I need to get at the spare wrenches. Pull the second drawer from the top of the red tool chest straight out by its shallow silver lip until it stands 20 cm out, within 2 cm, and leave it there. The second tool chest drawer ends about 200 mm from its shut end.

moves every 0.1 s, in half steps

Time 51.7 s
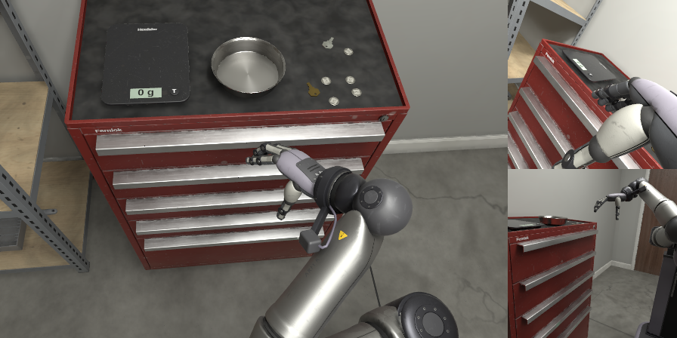C560 R514648324459591509453471583080t513490603i518589604m503590605r489590602e510655251

R501498497
Rt506503501i500503499m500501500
Rt531522501i501508497m500508499r500503499
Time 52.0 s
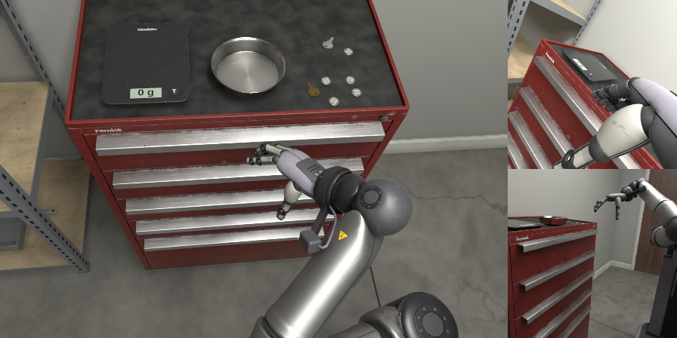C560 R514648324459591509453471583080t514490604i518589604m503590605r489590602e510655251

Rt549548489i503521488m500519496r499511496
Rt543570472i504527481m500530487r497524487
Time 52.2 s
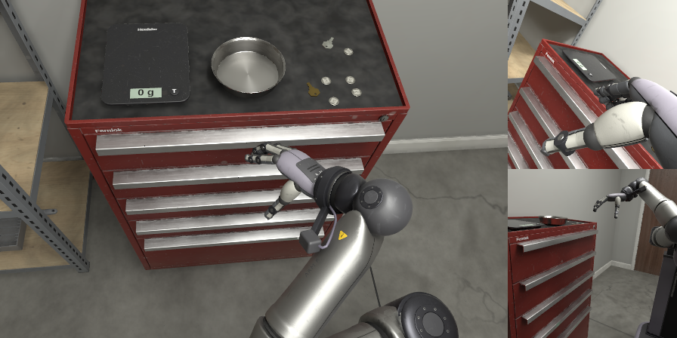C560 R514648324459591509453471583077t542508604i519597601m503598604r489594601e510655251

Rt511576460i504523481m500529483r496526483
Rt489555468i502514486m500516489
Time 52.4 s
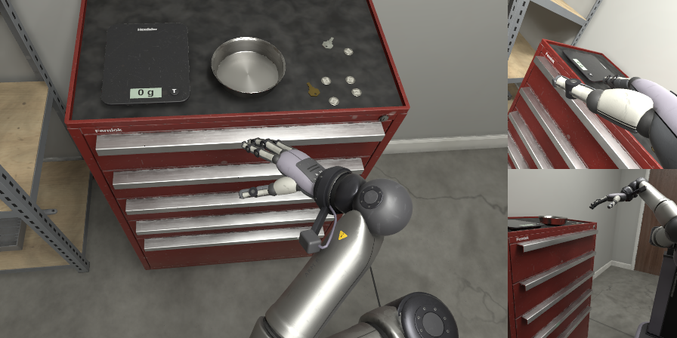C560 R514648324459591509453471583048t568556580i521615588m503619595r487612591e510655251

Ri501504496m501509492r499507493
Rt489509496i500499500m501503497
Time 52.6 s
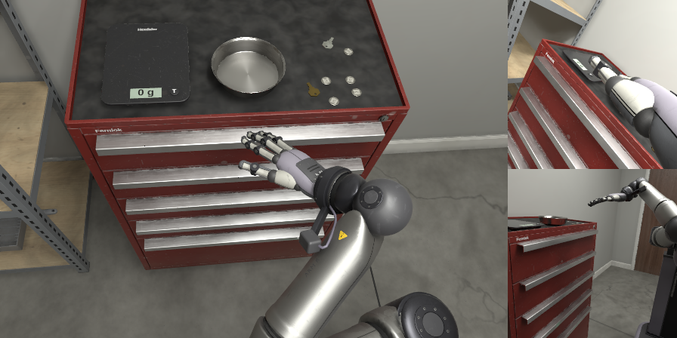C560 R514648324459591509453471583027t554582565i522619584m503625589r486619585e510655251

Ri499483510m500493505r500496503
Rt501499501i498464511m500470513r501481511
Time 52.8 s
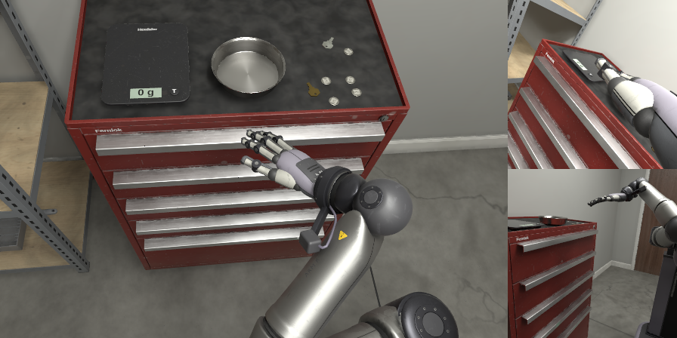C560 R514648324459591509453471583022t551585564i522614588m504625589r486618585e510655251

Rt502497503i498456502m500454508r502461510
Rt502496503i498467495m500456498r503458503
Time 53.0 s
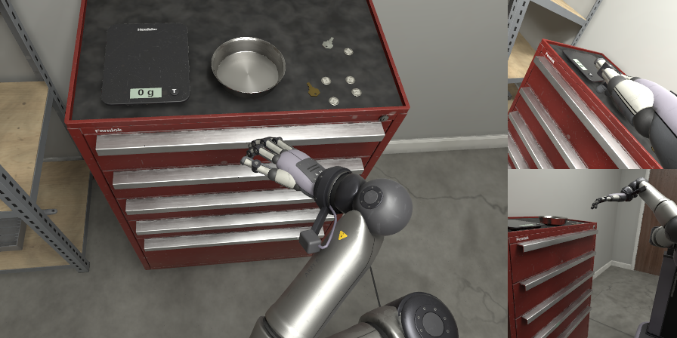C560 R514648324459591509453471583000t552583565i520584595m504598600r487599595e510655251

Rt501498502m500473494r502468495
Rt502498500i500495497
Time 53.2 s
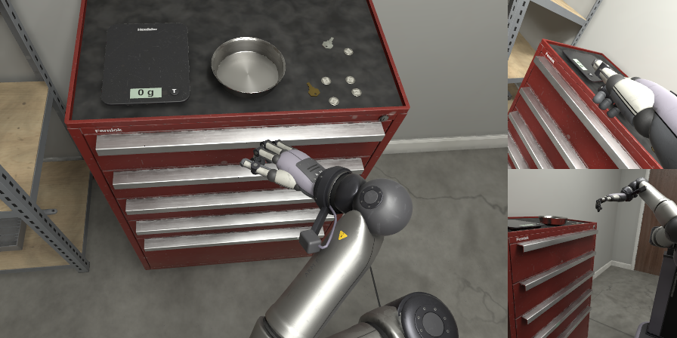C560 R514648324459591509453471583000t552582567i519571590m504578596r488577594e510655251

Rt502499500m500496498r500494497
Ri500499499r500497498
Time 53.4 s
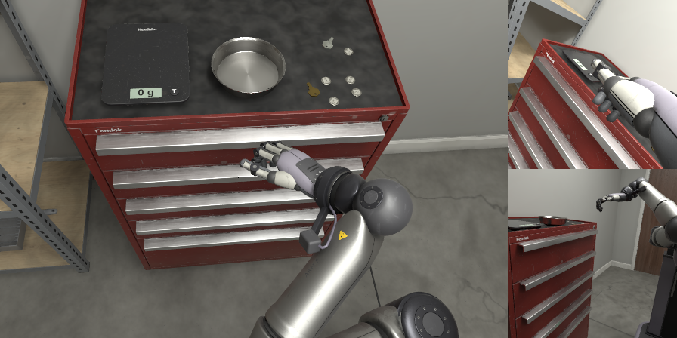C560 R514648324459591509453471583000t553581567i519568589m504572594r489567590e510655251

R496504500495498504500
R488512499489496510500
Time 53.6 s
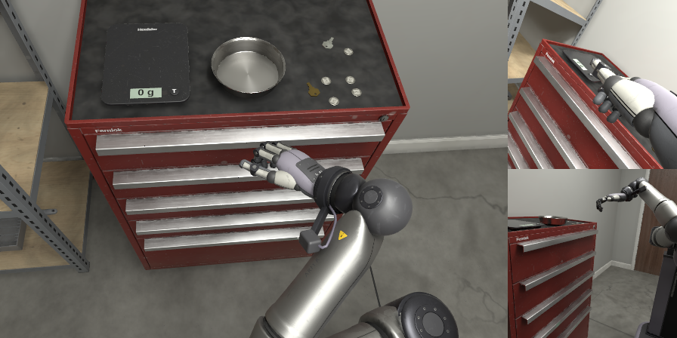C560 R514648324459591508452471583000t554581567i519568588m504571593r489566589e510655251

R476524501478492519500
R465536501469488528500
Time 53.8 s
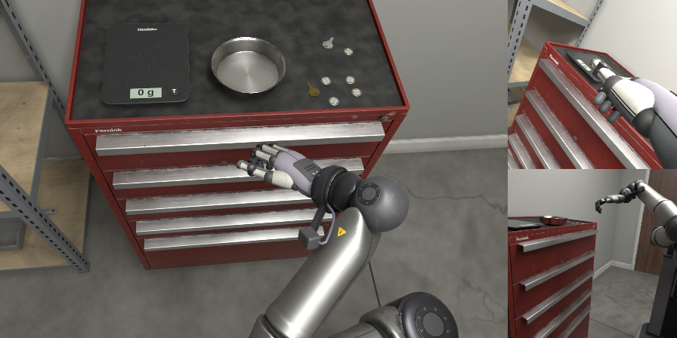C560 R512650324454589502452473584000t554581567i519568588m504571593r489566589e510655252

R452550501459486538500
R441562502449484545500
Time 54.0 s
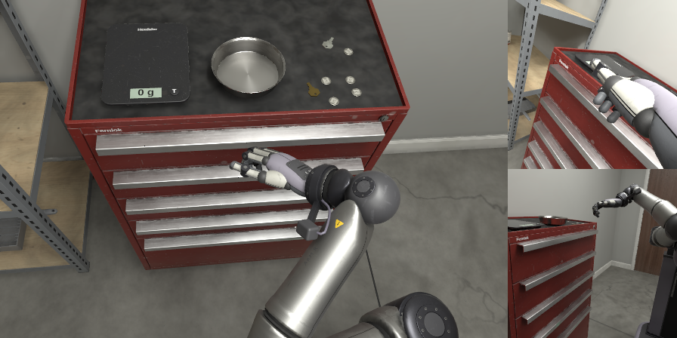C560 R507654324445583490451478584000t554581567i519568588m504571593r489566589e510653252

R436568500443484548500e510462511
R436572500440484550500e515442517
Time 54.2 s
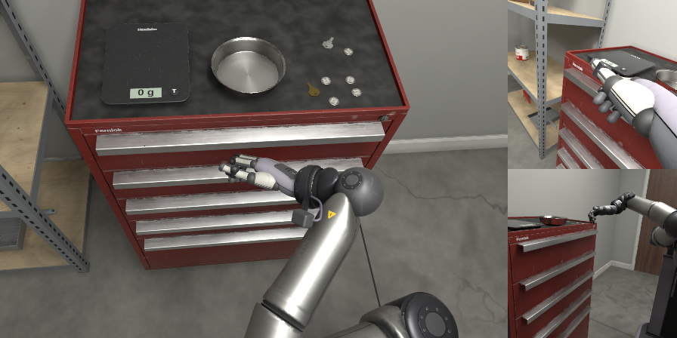C560 R501660324435571474449485585000t554581567i519568588m504571593r489566589e510651253

R437574499441488551500e524424526
R439576499441492553500e527414547
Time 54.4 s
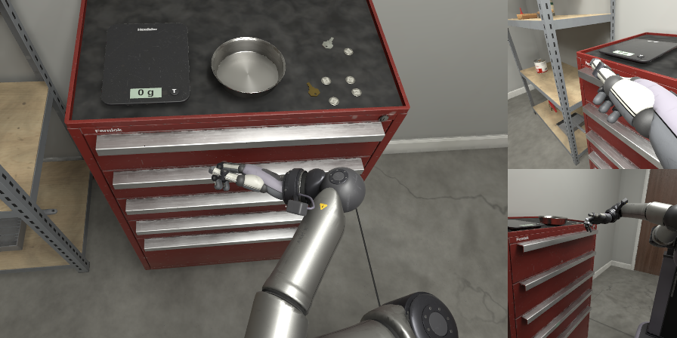C560 R495666324426554459447493585000t554581567i519568588m504571593r489566589e512644255

R445576498442500555500e531414567
R453576499446508558500e530420594
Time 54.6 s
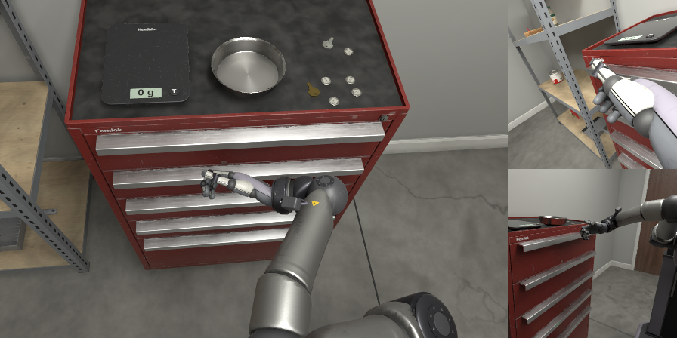C560 R490672324420533450447499585000t554581567i519568588m504571593r489566589e515637261

R462574501449520556500e522446605
R472570502450530553500
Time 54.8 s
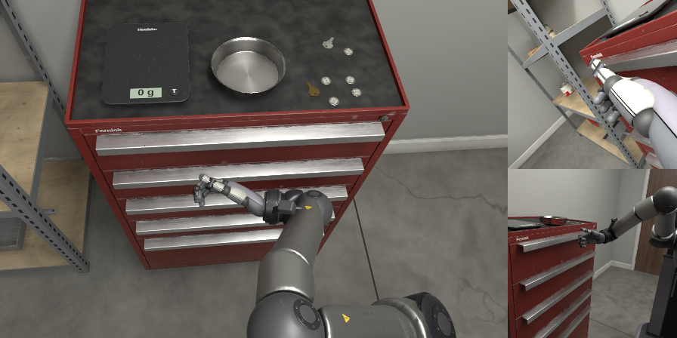C560 R486678324414509451451503587000t554581567i519568588m504571593r489566589e517631270

R483566506450538547500
R491562509449544541500
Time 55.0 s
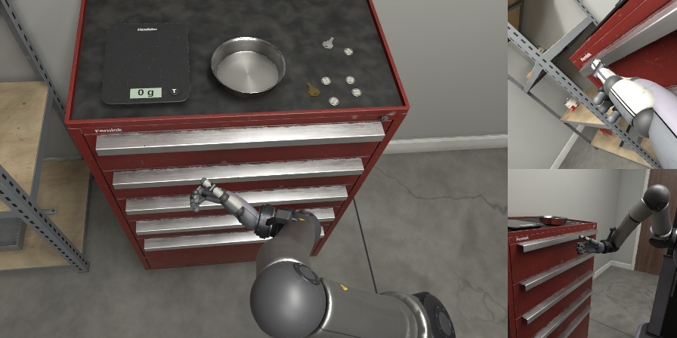C560 R484683325409489460459510591000t554581567i519568588m504571593r489566589e517630278

R497556512446546535500
R503552514444548532500e506512571
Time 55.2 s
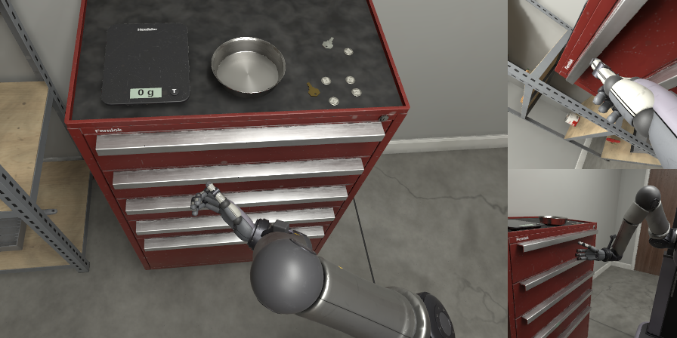C560 R483688327407473477471520593000t554581567i519568588m504571593r489566589e518631286

R505550515444548532500e503518561
R508548516446548531500e505520560
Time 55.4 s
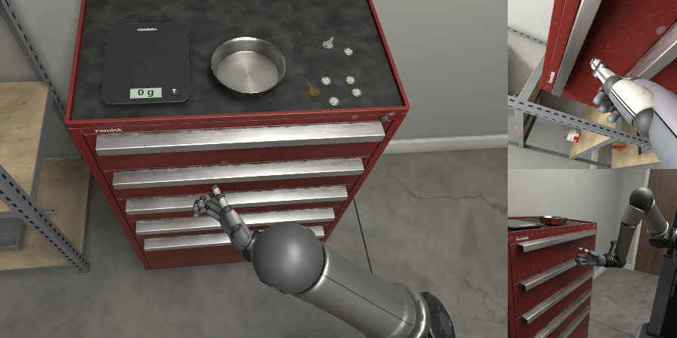C560 R484692329408461496482534592000t554581567i519568588m504571593r489566589e518632292

R508548516446550531500e510520566
R509544518446550531500e516520568
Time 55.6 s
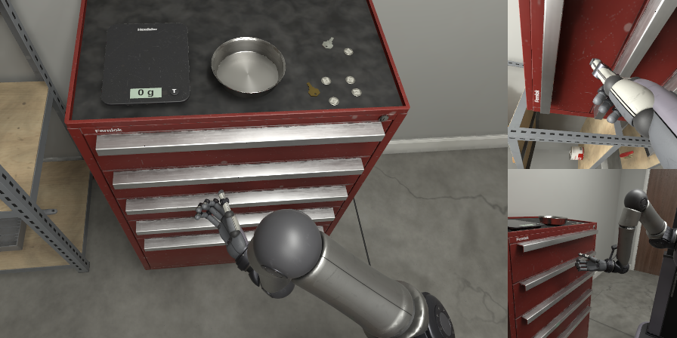C560 R484696332413453517491548587000t554581567i519568588m504571593r489566589e519634297

R508542521446550531500
R507542523447550533500
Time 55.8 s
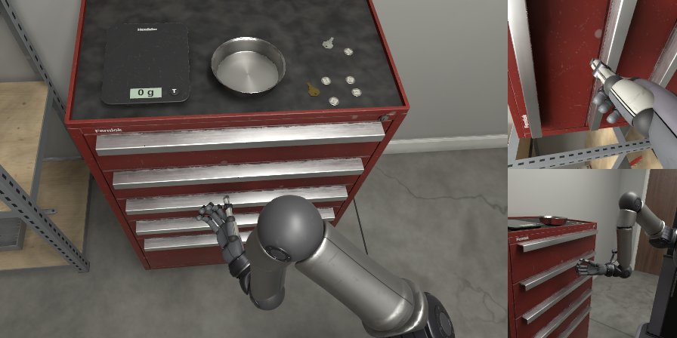C560 R485700334422450538499561579000t554581567i519568588m504571593r489566589e521636303

R505542529447552533500
R505540533447552533500
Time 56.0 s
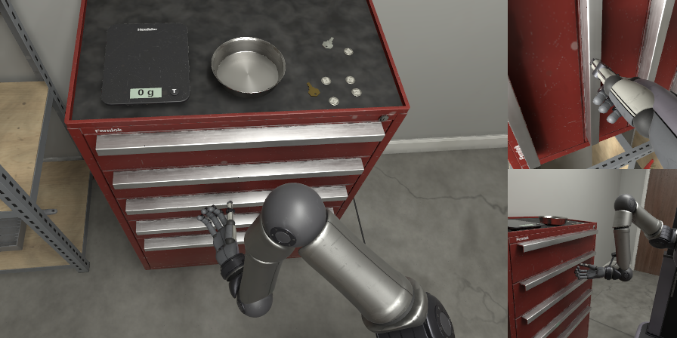C560 R486704337435450557504573568000t554581567i519568588m504571593r489566589e523639309

R504538536450552534500
R505538538450552534500
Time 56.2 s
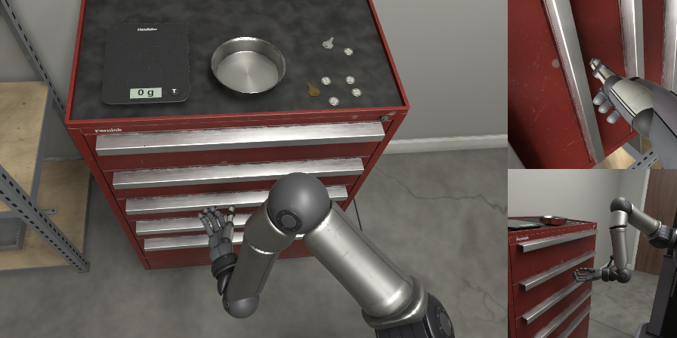C560 R487707340447453570505581558000t554581567i519568588m504571593r489566589e525641315

R504536536453548532500e533532559
R503532534459542529500
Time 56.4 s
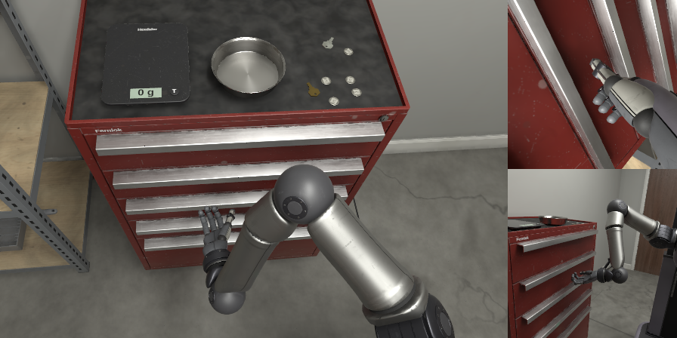C560 R488711345468462587504591541000t554581567i519568588m504571593r489566589e528644320

R502526528468534525500
R503518521477526518500
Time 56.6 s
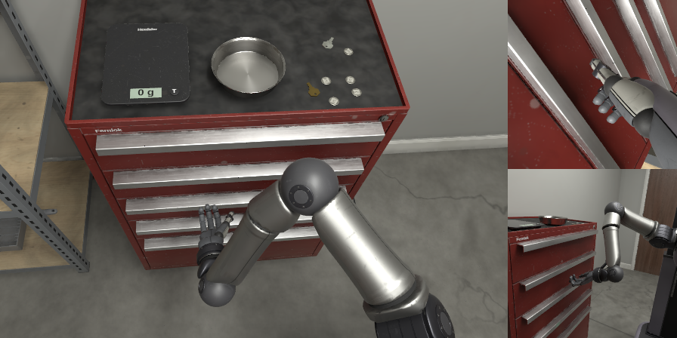C560 R489714348481470593500595531000t554581567i519568588m504571593r489566589e530646324

R502510513486516512500
hold
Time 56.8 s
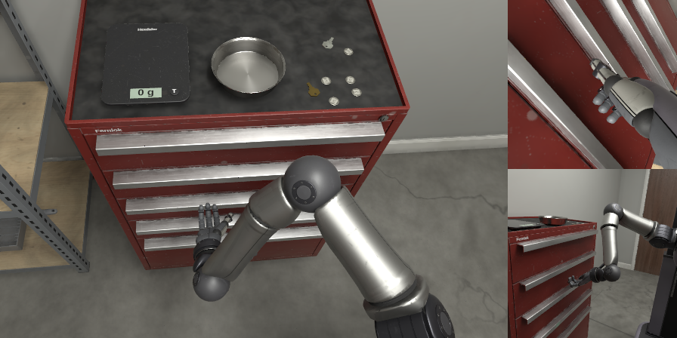C560 R489716349487474596498596526000t554581567i519568588m504571593r489566589e532647325

hold
hold
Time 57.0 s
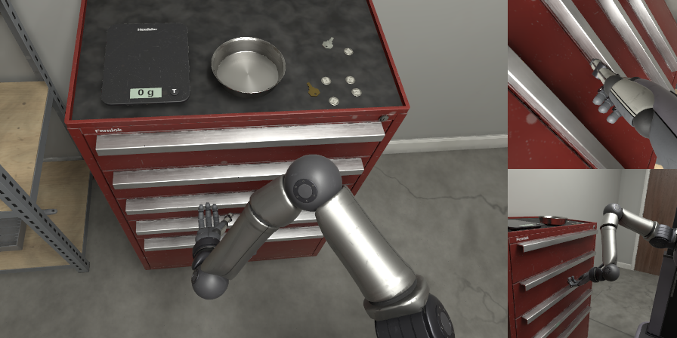C560 R489716350489475596497597525000t554581567i519568588m504571593r489566589e532647326

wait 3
R503496496
hold
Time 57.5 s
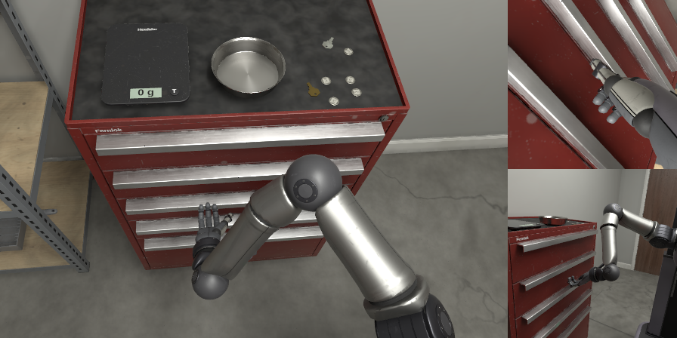C560 R489716350489475596497597525000t554581567i519568588m504571593r489566589e532647326

hold
hold
R499500516
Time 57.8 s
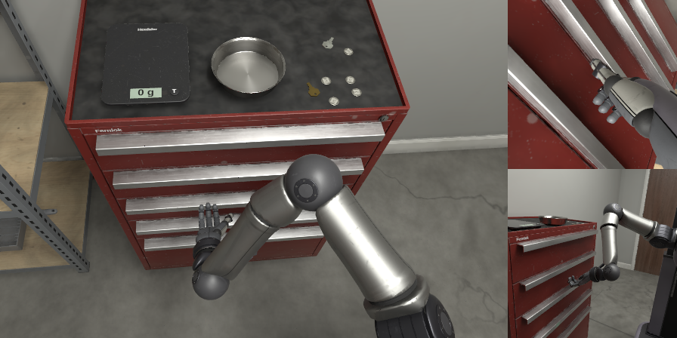C560 R489716350489475596497597525000t554581567i519568588m504571593r489566589e532647326

R497502535500502500500
R495506554
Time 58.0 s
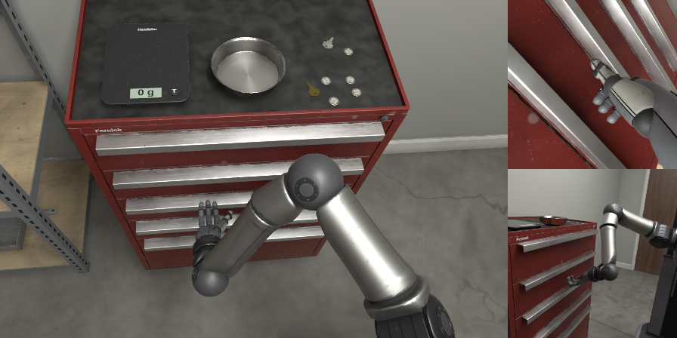C560 R489716351489475596497597525000t554581567i519568588m504571593r489566589e533647326

R493506563
R492504562
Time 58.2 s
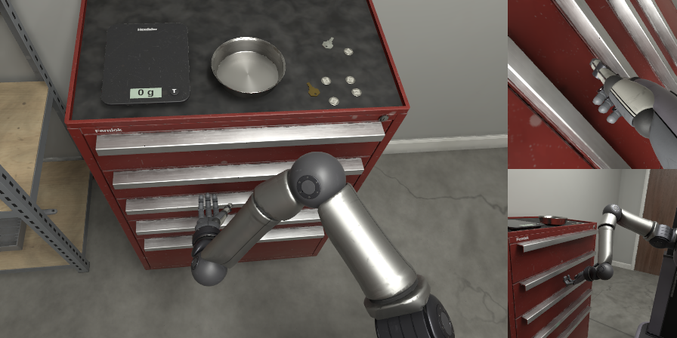C560 R488717358490475596497597525000t554581567i519568588m504571593r489566589e534648328

R493500555
R495494540
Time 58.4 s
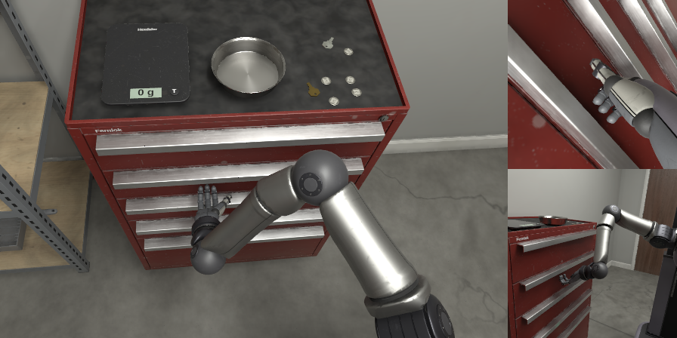C560 R488717363490475596498597525000t554581567i519568588m504571593r489566589e536649329

R497486526
R500480513
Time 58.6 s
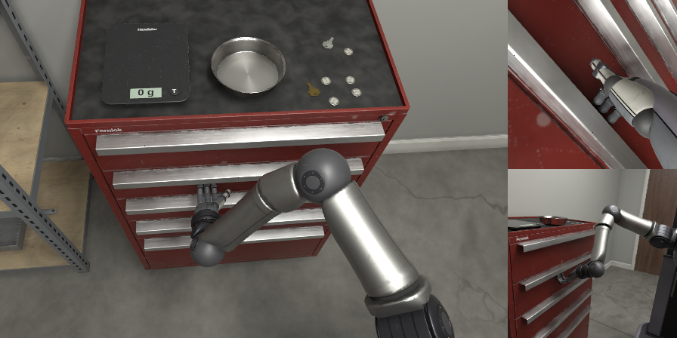C560 R487716366490475596498597525000t554581567i519568588m504571593r489566589e537649330

R500474504
R502474499
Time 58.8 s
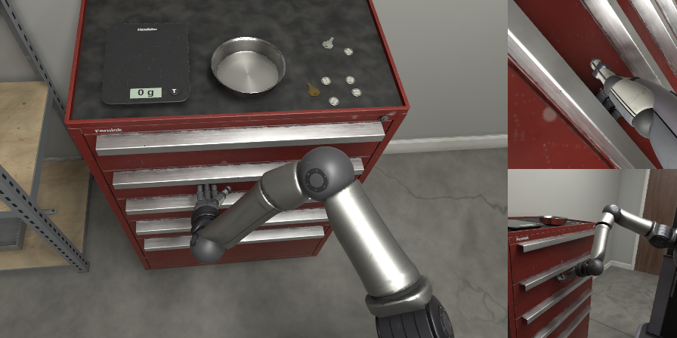C560 R487714367490475596498597524000t554581567i519568588m504571593r489566589e538648330

R501474497
R502480495
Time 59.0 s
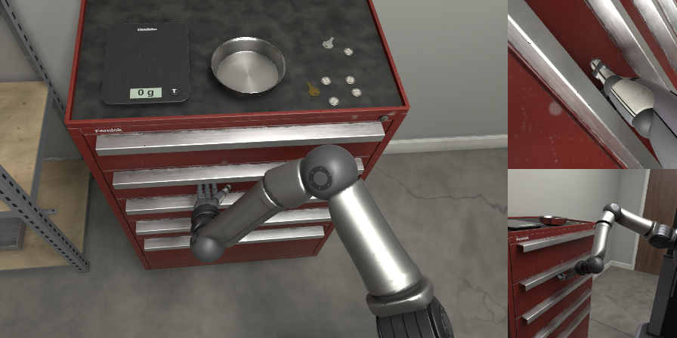C560 R487712367490475596498597524000t554581567i519568588m504571593r489566589e539646330

R501486493
R501492488
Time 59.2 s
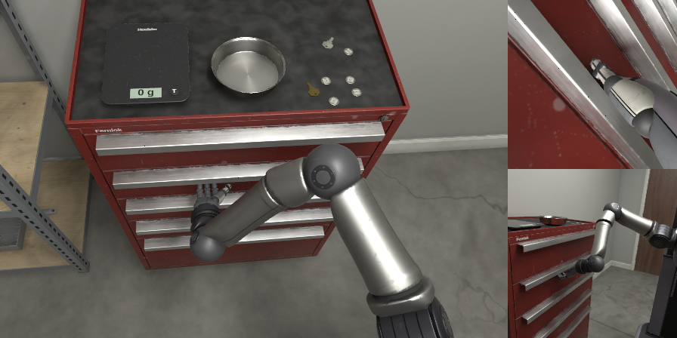C560 R488711366490475596498597524000t554581567i519568588m504571593r489566589e540646330

R501496484
R503496479
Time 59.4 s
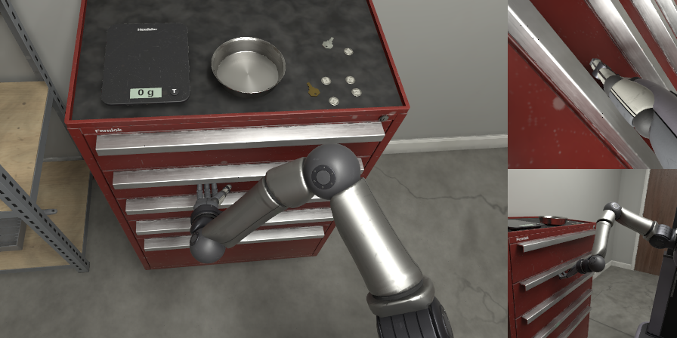C560 R488711366490475596498597524000t554581567i519568588m504571593r489566589e539645330

R505498473
R507498459
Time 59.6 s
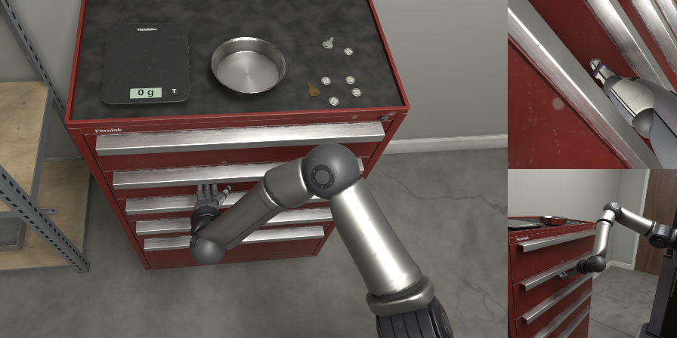C560 R488710365490475596498597525000t554581567i519569589m504571593r489566590e539645330

R507498441
R511498417
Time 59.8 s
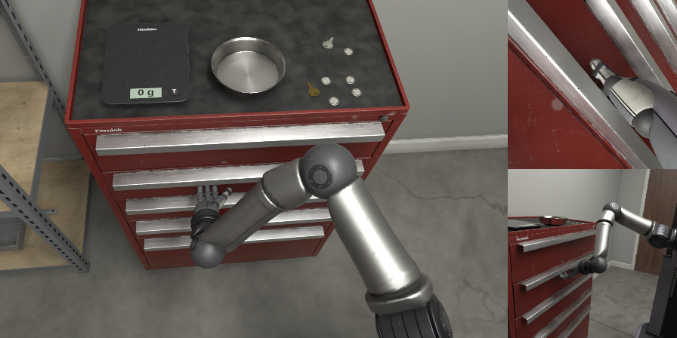C560 R488710363491473596497596527000t554581567i519570590m504571593r488567590e538645329

R513498394i501497498r501498498
R514498384i501497497r501498498
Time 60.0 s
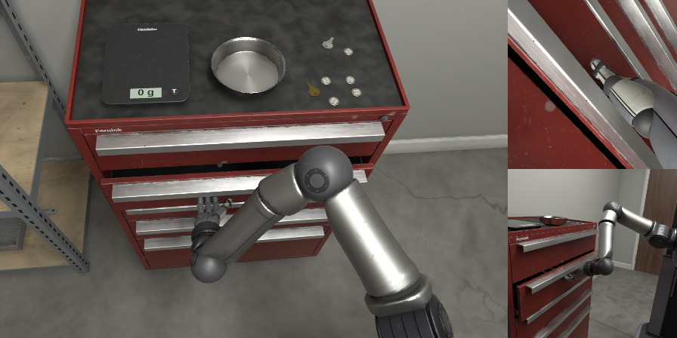C560 R489710357490474596497596526000t554581567i519569589m504571593r489567590e536645327

R513500387r500498498
R514500388
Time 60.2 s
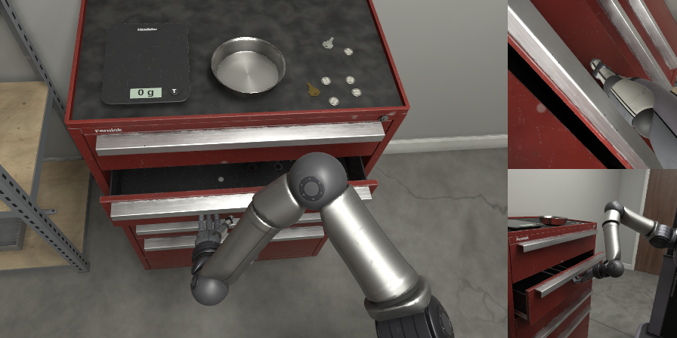C560 R490710344490475596497597525000t554581567i520568587m504571593r489566588e532644324

R515498386
R514498388
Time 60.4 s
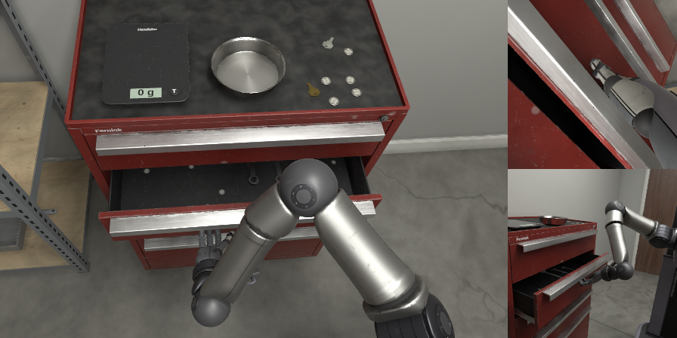C560 R491710334490475596497597525000t554581567i520567587m504571593r489565588e528644321

R513498400i499499500
R511498419e466496454
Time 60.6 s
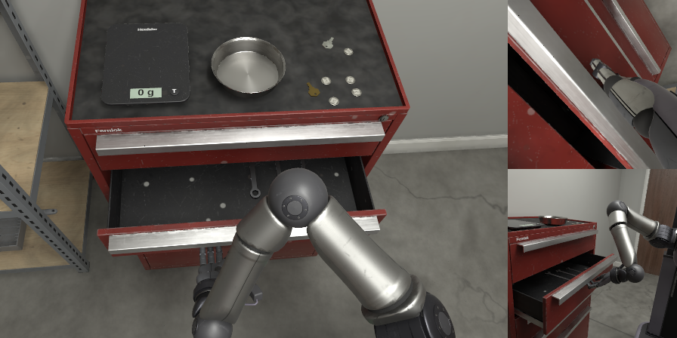C560 R492710325490475596498597525000t554581567i520567587m504571593r489565588e524644316

R509498437r500500501e473488453
R506498453e478484455
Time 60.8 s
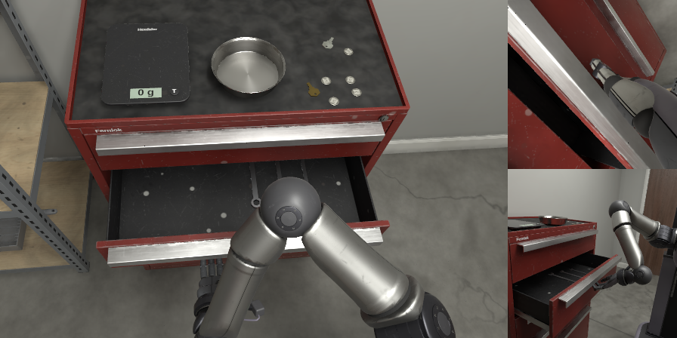C560 R493710320490475596498597525000t554581567i519567588m504571593r489565588e522644312

R506498466i500499500e484488468
R503498479e490492480
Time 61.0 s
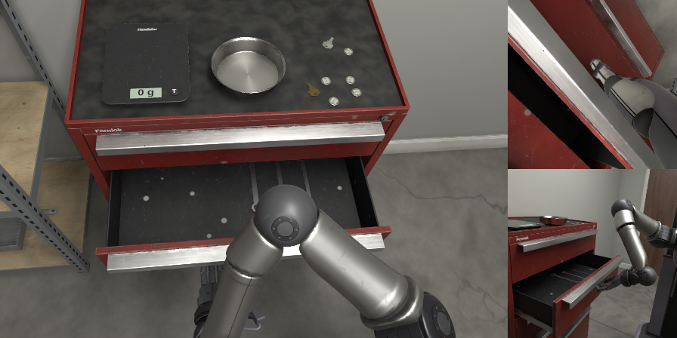C560 R493710316490475596498597525000t554581567i519567588m504571593r489566589e520643309

hold
R502498495
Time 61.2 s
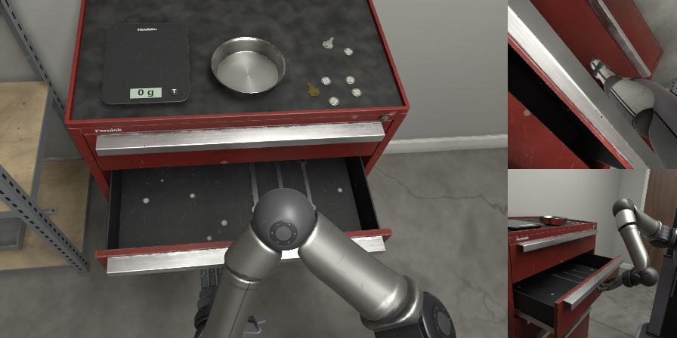C560 R493710315490475596498597525000t554581567i519567588m504571593r489566589e519642308

hold
hold
R500506500
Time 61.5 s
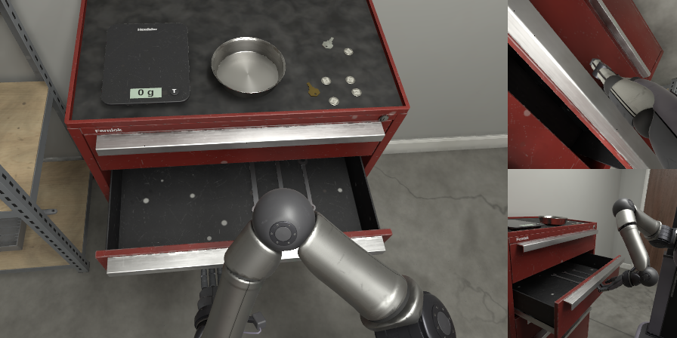C560 R493710315490475596497597525000t554581567i519567588m504571593r489566589e519642308

R499516503i501499500
R500526504r501500500
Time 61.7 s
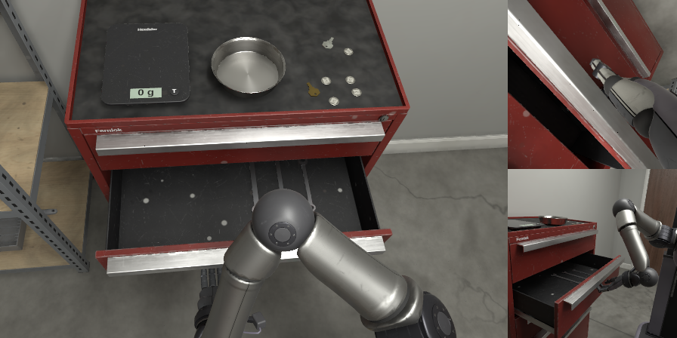C560 R493711316490475596497597525000t554581567i519566588m504571593r489565589e519643307

R501530502
R502528495i500501500r500501500
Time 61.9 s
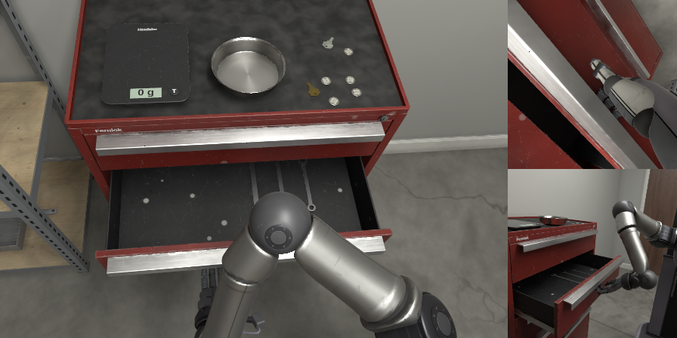C560 R493714316490475596498597525000t554581567i520566588m504571593r489565589e518644307

R504522485r499500500
R503514470
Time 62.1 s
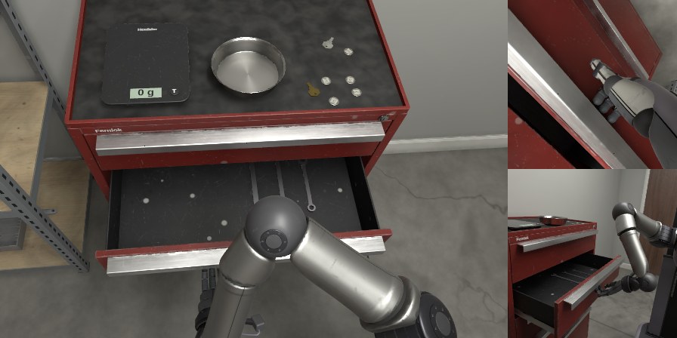C560 R493717315490475596498597525000t554581567i520567588m504571593r489566589e516646306

R506508457
R506504448e481500456
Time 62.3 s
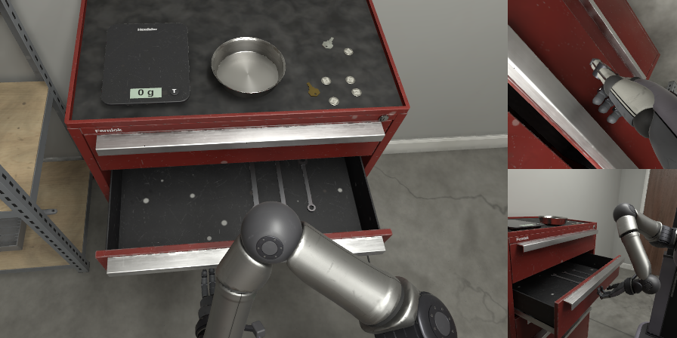C560 R493718312490475596498597525000t554581567i520567588m504571593r489566589e515647304

R507500445e482492444
R506498453e484488445
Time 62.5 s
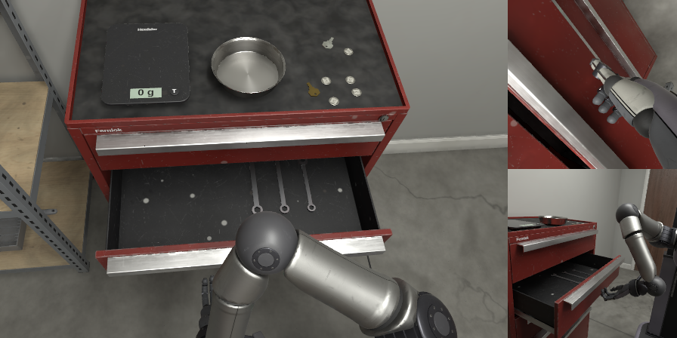C560 R494718307490475596498597525000t554581567i520567588m504571593r488566589e513647299

R507498463e490488456
R505498478
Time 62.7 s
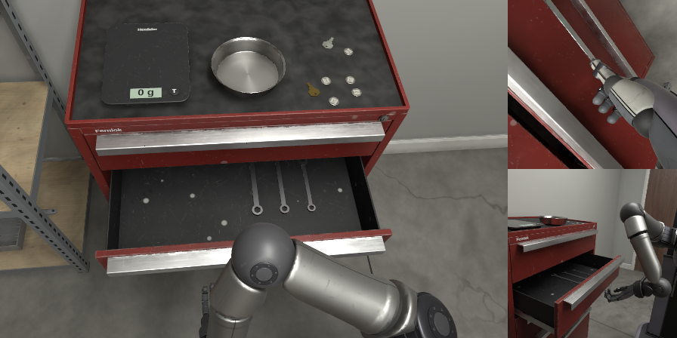C560 R494718303490475596497597525000t554581567i520567588m504571593r488566589e512646295

hold
hold
